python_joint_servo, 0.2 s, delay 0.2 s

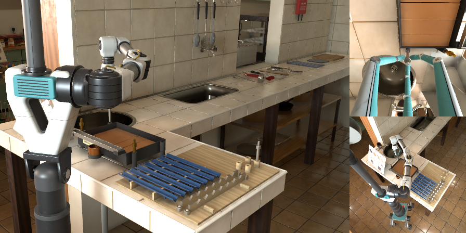R joints 89 2 -76 38 -102 97 94, 684 42 186, 1 0 -100, -51 86 -1, 14, tips 0 -14 198, 11 7 198, -12 7 198. Torso joints 468. Base. Camera -1115 -669 743, 93 20 -31, 21 -98 2
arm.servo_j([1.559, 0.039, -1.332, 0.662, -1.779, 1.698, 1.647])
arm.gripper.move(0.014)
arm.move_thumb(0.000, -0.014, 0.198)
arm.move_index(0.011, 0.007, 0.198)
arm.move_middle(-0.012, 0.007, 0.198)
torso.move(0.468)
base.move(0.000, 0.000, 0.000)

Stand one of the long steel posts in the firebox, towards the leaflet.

arm.servo_j([1.546, 0.046, -1.339, 0.681, -1.786, 1.683, 1.659])
arm.gripper.move(0.000)
arm.move_thumb(0.000, 0.001, 0.193)
arm.move_index(-0.009, -0.004, 0.189)
arm.move_middle(0.008, -0.005, 0.189)
